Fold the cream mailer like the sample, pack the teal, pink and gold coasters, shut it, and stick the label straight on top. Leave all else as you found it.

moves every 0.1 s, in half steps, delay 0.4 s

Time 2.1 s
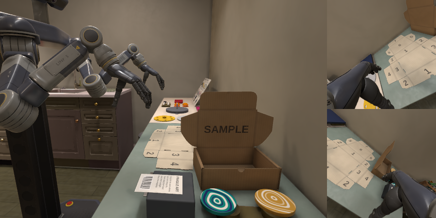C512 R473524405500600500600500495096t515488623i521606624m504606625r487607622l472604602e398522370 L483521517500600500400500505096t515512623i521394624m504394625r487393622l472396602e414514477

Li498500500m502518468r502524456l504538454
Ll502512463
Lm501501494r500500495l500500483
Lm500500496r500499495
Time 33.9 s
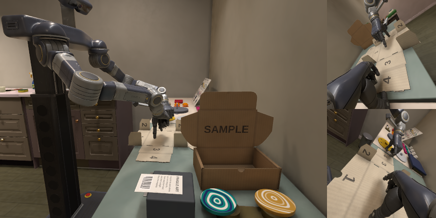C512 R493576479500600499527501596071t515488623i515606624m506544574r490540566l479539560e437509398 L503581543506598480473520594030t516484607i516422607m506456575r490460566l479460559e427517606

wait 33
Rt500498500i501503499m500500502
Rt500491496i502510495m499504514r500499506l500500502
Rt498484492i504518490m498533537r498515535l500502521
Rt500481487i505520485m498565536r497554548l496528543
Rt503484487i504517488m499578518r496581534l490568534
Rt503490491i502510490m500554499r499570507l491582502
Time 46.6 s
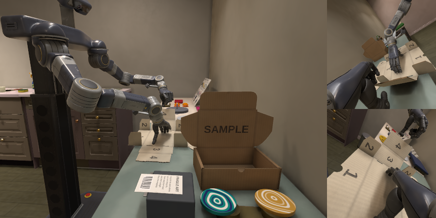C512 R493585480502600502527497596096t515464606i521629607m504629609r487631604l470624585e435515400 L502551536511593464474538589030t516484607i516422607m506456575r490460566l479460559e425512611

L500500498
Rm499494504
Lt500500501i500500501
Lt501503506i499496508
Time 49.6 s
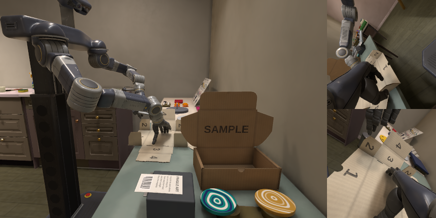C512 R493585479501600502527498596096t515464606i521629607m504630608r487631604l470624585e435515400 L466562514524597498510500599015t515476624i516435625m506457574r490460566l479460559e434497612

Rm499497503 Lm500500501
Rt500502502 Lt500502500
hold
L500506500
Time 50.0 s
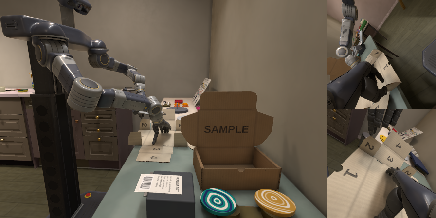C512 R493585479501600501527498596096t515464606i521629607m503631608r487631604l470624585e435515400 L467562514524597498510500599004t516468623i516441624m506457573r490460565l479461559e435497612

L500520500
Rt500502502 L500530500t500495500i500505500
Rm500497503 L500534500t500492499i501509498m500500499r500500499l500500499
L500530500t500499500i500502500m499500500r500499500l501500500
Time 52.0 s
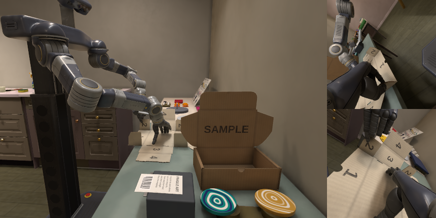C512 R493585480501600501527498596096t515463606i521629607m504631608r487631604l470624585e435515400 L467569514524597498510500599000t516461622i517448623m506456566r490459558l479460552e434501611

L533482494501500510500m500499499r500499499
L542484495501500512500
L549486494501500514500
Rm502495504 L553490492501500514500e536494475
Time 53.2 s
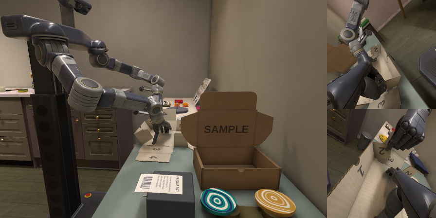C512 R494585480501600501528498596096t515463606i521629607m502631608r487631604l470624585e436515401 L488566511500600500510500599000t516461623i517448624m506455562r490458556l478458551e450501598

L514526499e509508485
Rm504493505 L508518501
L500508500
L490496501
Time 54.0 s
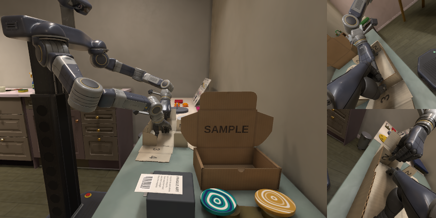C512 R494585480501600501529498596096t515463606i521629607m503631608r487631604l470624585e436515400 L495572510493600501510500599000t515461623i517448624m506455562r490458556l478458551e455504591

L474486502501500492500t500503500i500497500e486486521
L484480501498500494500t500506500i499494500m500500501r500500501l500500501e493484514
L500472500t500508501i499491501m500501505r500500503l500501504e502482506
Rm504491505 L526464498500500498500i499491501m500501504r500501504l500501503
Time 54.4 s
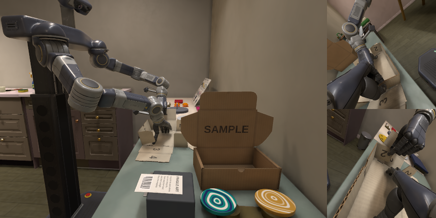C512 R494585480501600501529498596096t516463606i521629607m504631608r487631604l470624585e436515400 L490567511498600500510500599000t515462623i517447624m506455562r490458556l478458551e452502596

Rt498503502 L553466494500500498500i499494501m500501507r500501507l501502505
L569478493500500494500t500502501m500500504l500500503
Rm505491505 L575490496499500490500i499498500m500499504r500500504l500500503e526494470
L579498496499500488500m500500502r500500502l500500502
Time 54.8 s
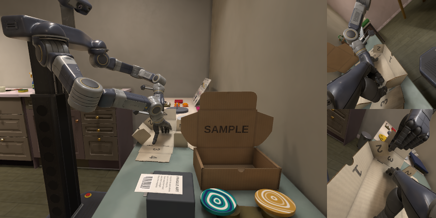C512 R494585480501600501529498596096t515463606i521629607m504631608r487631604l470624585e436515400 L489562511502600500510500599006t515469623i516439625m506456565r490458558l478459553e450498599

L581506496499500488500m500500502r500500502
L579512494499500488500m500500502
Rm504490506 L579518494499500490500m500500502l501500501e526512450
L577526494e529510440
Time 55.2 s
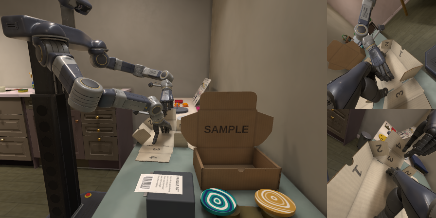C512 R494585480501600501529498596096t515463606i521629607m504631608r487631604l470624585e436515400 L506558510509600499510500600012t515472625i515434625m507456571r490459565l478460558e456496592

L565536495500500496500t500495500i500504501m500500502l501501501e527514438
L538542497
Rt499502502 L514538499i500505500
L502522500
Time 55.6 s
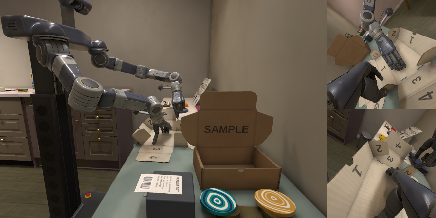C512 R494585480501600501529498596096t515464606i521629607m504631608r487631604l470624585e435515400 L524562509515599498510500599012t515472625i515434625m507456573r490459566l479460559e462499581

hold
hold
Rm504489506 L502498496500502500500t500498500i500502500
L506498494t500495500i501505500
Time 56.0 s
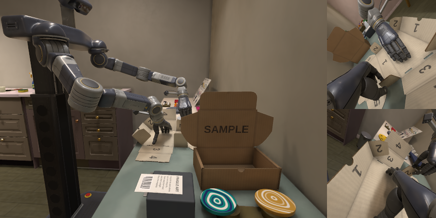C512 R494585480501600501529498596096t515463606i521629607m504631608r487631604l470624585e435515400 L529569509515599499510500599005t515467625i515438626m507456574r490459566l479461560e464502575

L504500494500502500500t500494500
Lt500494500i501505500
Lt499495500i500505500
L498498500t499495500i500505500
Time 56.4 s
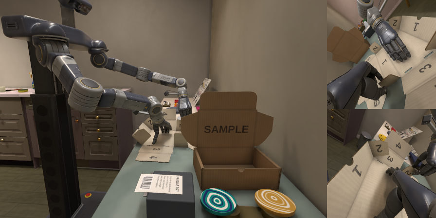C512 R494585480501600501529498596096t515463606i521629607m504631608r487631604l470624585e435515400 L530570508516599498511500599003t515466625i515440626m507456574r490459566l479461560e464503574

L494494500500500496500t500496499i500503499
L488492501499500492500t501490496i501509496m500500498r500500498l500500499
Rm504488506 L478486502499500490500t502485493i503514493m500500497r500500497l500500497
L468482502499500486500t503481492i503513493m500500497l501500497
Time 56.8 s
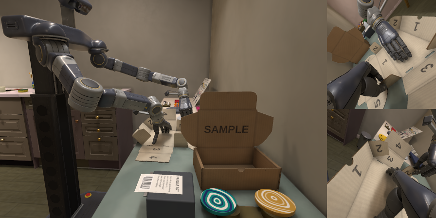C512 R494585480501600501529498596096t515463606i521629607m504631608r487631604l470624585e435515400 L530570508516599498512500599000t515461625i516445626m507456574r490459566l479461560e465503573

L458482501497500480500t502479492i503515493m500500497r500500497e471496560
Rt498503502m501488507 L452482502496500478500t501482494i502517493m500500497r500500497l501499497e465494564
Rm500488507 L448486502496500478500i502519493m500500497
L446492500498500478500m500500497r500500497l500500498
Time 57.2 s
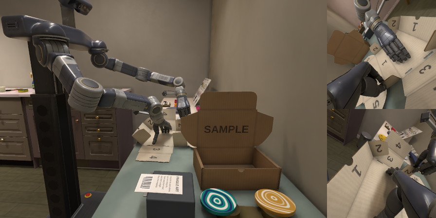C512 R494585480501600501529498596096t515463606i521629607m505631608r487631604l470624585e435515400 L527568508522598498512499599000t515460624i517447626m507456572r490460564l479461558e462503578

Rm499488507 L444502500498500478500t503484494m500500497r500500497l500500498
Rm498488507 L444510502498502478500
L448518502497502480500m500500497r500499497l500499498e468506532
Rm497488506 L454526503497500482500
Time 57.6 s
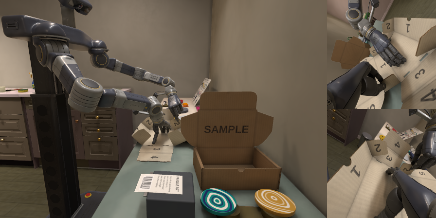C512 R493585480501600502528498596096t515463606i521629607m508631608r487631604l470624585e435515400 L518565509538592496511500599000t514458624i516445626m507456569r490460561l480460555e455502591

Rm497488506 L462530503499500486500
Rt500503502m496488506 L468532502501502488500m500499498r499499499l500499499
Rm496488506 L476530502501502492500
Rm496488506 L484528503
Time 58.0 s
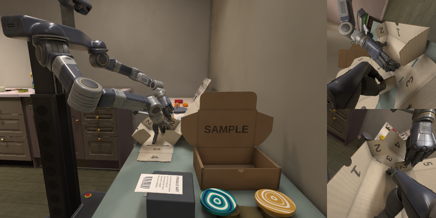C512 R493585480501600502527498596096t514463606i521629607m507631608r487631604l470624585e435515400 L508566509556583493511501599000t514458624i516446626m507456565r491459557l479460552e445504602

Rm496488506 L492522501502500500500r500498499
Rt501502503m496488506
Rm496488506
Rm495488506
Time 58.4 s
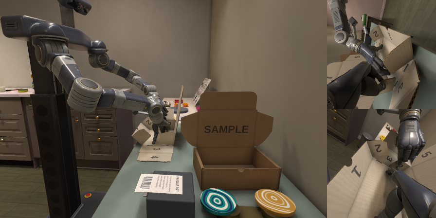C512 R493585480502600502527498596096t514463605i521629607m506631608r487631604l470624585e435515401 L503570510562578492512501599000t514458624i516446626m507455563r490458557l478459551e440508604

hold
Rt501502502 L498516502
R501516492 L494520502
R501508492 L496518502
R499492490t501505505i500496504m497489507r500496504l501496505 L500514502
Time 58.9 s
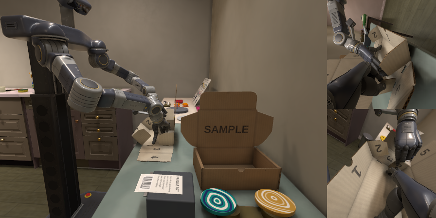C512 R493585480501600502526498596096t514463606i521629607m505630608r487631604l470624585e436515401 L502571509562578492512501599000t514458624i516446626m507455563r490457556l478459551e439510604

R497456486t501512509i500488509m500486510r500488510l502489511
R491424483498500502500t500512509i500488510m502489509l502489511e502454470
R477408480502492496500t500509507i500488509m502491508r500488509l501489509e487454459
R464412473507484490500t500506504i500489508r500489508l501496504e467470453
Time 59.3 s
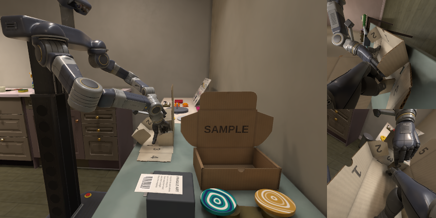C512 R493585480501600501526499597096t515464607i521629607m503629609r487631604l470624585e436514400 L501572509562578492512501599000t514458624i516446626m507455563r490457556l478459551e437511604

R456424465509478489500i500494504m500495503r500495503l500495503e450486450
R451436454509478489500t500504502i500495503m500497502r500495503l500497502e439494453 Lt504484494
R450454446509482491500t500505503m500498501e431498455
R450474438507488492500t500506502i500495501m500497501
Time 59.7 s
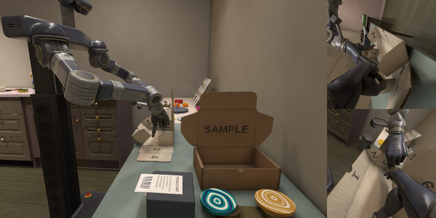C512 R491571477502600501524499597096t515476616i521617617m504615620r487619614l472612596e434508394 L501572509562578492512501599000t514458624i516446626m507455563r490457556l478459551e437511604

R451496428t500519504i500487503m500492501
R457508429500498500500t500501500i500501499m500499500
R473510454t500497500m500502500
hold
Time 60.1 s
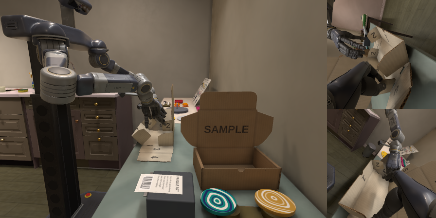C512 R481557468510599509509491599096t515482620i521609623m504610624r488611619l472607600e421505384 L501572509562578492512501599000t514458624i516446626m507455563r490457556l478459551e437511604

hold
R500500502
Re504492498
Ri499500500m500493500r500498500
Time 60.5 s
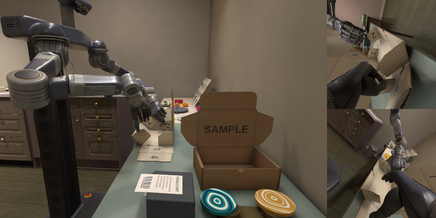C512 R472557454512599510506489599096t515488622i521606623m504607624r488610620l472607600e406508378 L501572509562578492512501599000t514458625i516446626m507455563r490457556l478459551e437511604

Rt500501501i497499501m500466495r500477502l501492504
Rt500502501i496498501m501444476r501445488l503464507
Rt500503501i496497501m502447460r502437462l507437487
Rm502469458r502456448l506443462 Lt505484494
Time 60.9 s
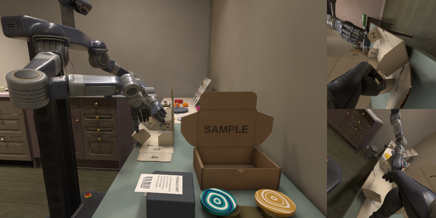C512 R472558454511599510506489599096t515485622i521608622m504609624r488610620l472607600e406507378 L501572509562578492512501599000t514458624i516446626m507455563r490457556l478459551e437511604

Rr502483463l506470454
Rl502494472
Rm500499496l500500490
Rr500501495l500500497
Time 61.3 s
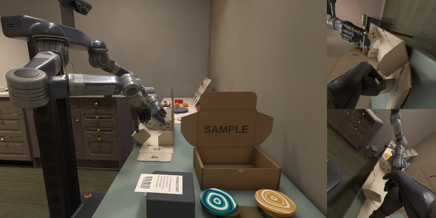C512 R472558454511599510506489599079t515487623i517607623m505554602r488556608l472569606e406507378 L501572509562578492512501599000t514458624i516446626m507455563r490457556l478459551e437511604

Rr500501495
Rr500500498
Rr500500499
hold
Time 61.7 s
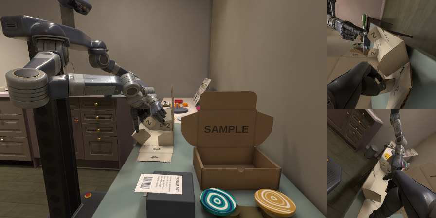C512 R472558454511599510506489599072t515488623i516606624m506544576r490539571l479539562e406507378 L501572509562578492512501599000t515458625i516446626m507455563r490457556l478459551e437511604

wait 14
R498504500
R494526494
R491548487
R493548491
R496534498
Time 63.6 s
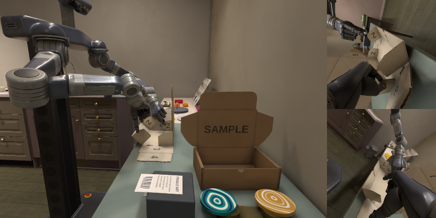C512 R472558454511599510506489599071t515488623i516606624m506543575r490540566l479539560e406507378 L501572509562578492512501599000t515458625i516446626m507455563r490457556l478459551e437511604

R504522500
R510516499500500502500
R520510497500500506500e530496506
R528506498501500510500e543490509
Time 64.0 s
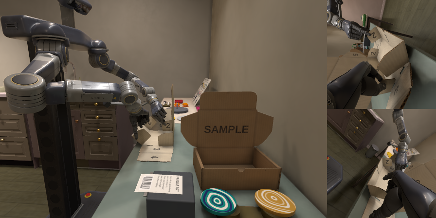C512 R471565452511599510506489599071t515488623i516606624m506543575r490540566l479539560e403511379 L501572509562578492512501599000t515458625i516446626m507455563r490457556l478459551e437511604

R534508499501500514500
R536512501501500516500
R536514501501500516500
R534518501501500516500m500501501
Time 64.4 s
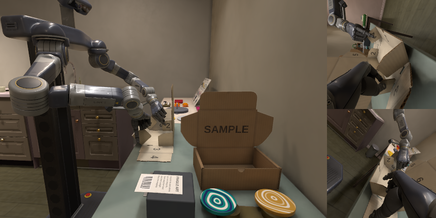C512 R473569452509599510506489599071t515488623i516606624m506543574r490540566l479539560e406512380 L501572509562578492512501599000t515458625i516446626m507455563r490457556l478459551e437511604

R530520500499500514500
R526522502499500510500
R520522501500500506500
R512520501m500500502 Lt506484494
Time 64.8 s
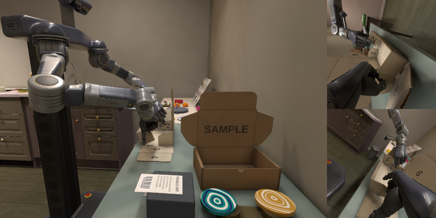C512 R481571452497599511508489599071t515488623i516606624m506543574r490540566l479539560e419512385 L501572509562578492512501599000t515458625i516446626m507455563r490457556l478459551e437511604

R508518503
R506516506
R504512504
hold
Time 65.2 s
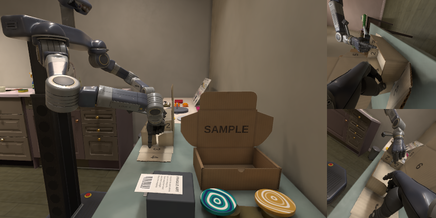C512 R487575452491599512509489599072t515488623i516606624m506544573r490540566l479539560e425513390 L501572509562578492512501599000t515458625i516446626m507455563r490457556l478459551e437511604

hold
Rm501500503
hold
hold
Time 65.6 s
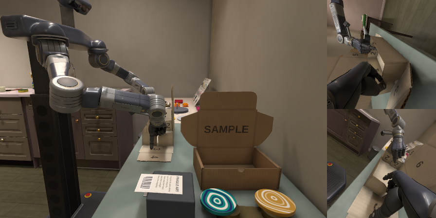C512 R488576453491599512508489599072t515488623i516606624m506544573r490540565l479539560e426513391 L501572509562578492512501599000t515458625i516446626m507455563r490457556l478459551e437511604

Rm500500503r500501502
hold
hold
Rr499501503
Rm499500503
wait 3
Rr501500502
hold
hold
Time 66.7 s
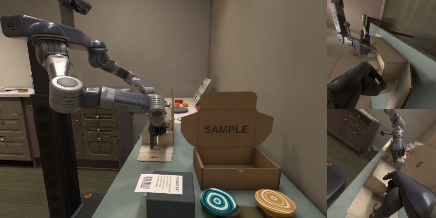C512 R488576453492599512508489599071t515488623i516606624m506543575r490540566l478539560e426513391 L501572509562578492512501599000t515458625i516446626m507455563r490457556l478459551e438511604

hold
hold
Rr500501503
Rm499501502
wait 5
Rm501500501
Rr499501502
hold
hold
hold
Rr500500502
hold
hold
Lt505485495
hold
hold
Rr501501503 Lt503491497i502512496
Lt500498499i500502499
Lt500501500i500499500
Lt501502500i500498500
Lt501503500i500497500
Rr500500502 Lt500506500i499494500m500500502r500501501l500501501
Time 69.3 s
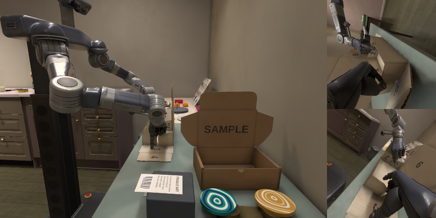C512 R488576453492599512508489599071t515488623i516606624m506543574r490540566l478539560e426513391 L501572509562578492512501599000t515459625i516446626m507455563r490457556l478459551e438511604

Lt500507499i499494499m500499504r500500503l501502503
Li499496499m500500505r500501505l500502505
Rm499500501r499500502 Li500499500m500502507r500503505
Lt500501500r500502505
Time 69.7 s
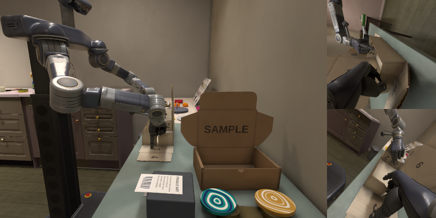C512 R488576453492599512508489599071t515488623i516606624m506543574r491541566l478539560e425513391 L501573510561579493512500599000t515462625i516443626m507455563r490457556l478459551e438511604

L500488502t500507500i500494500r500501504l501500502
L497454508t500515500i500485499m499500502l501500502
L495428514498498502500t500522500i499478499m499500502r500500502
Rr500500501 L495430516494492506500t500523500i499477500m500500502r500500502l500500502
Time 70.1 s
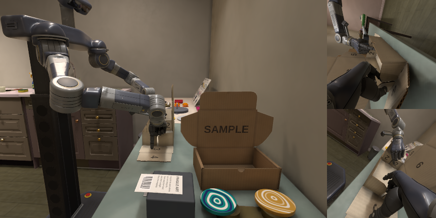C512 R488576453492599512508489599071t515488623i516606624m506543574r490540566l478539560e425513390 L501574510561579493512500599006t515468624i515438626m507456570r490459561l478461556e438511603

L495446516489486509500i500485500
Rm501500501 L497462516483482513500
Rr501500501 L499474516479478514500l500500501
L499482514479476516500
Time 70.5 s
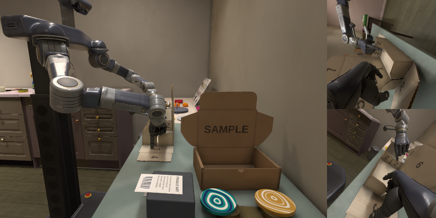C512 R488576453492599512508489599071t515488623i516606624m505543574r490540566l478539560e425513390 L500561512560580493509502600036t515488624i515417625m506457573r490460565l479461558e436505608

L501484514479476514500
Rr500500502 L501486514479478514500e471514508
L499486514479478516500e471514508
Rm500500501 L499486514479476516500e470518504
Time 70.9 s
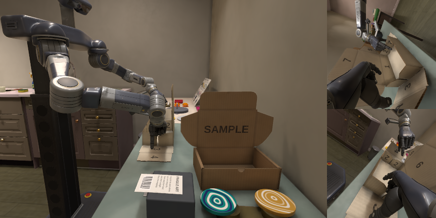C512 R488576453492599512508489599071t515488623i516606624m506543574r490540566l478539560e426513391 L499555516553584490493517598048t515497624i515410625m507457574r490459566l478461560e430507611

L499486514479476516500
L499486516479476514500
L499486516479476514500
L499486514479476516500
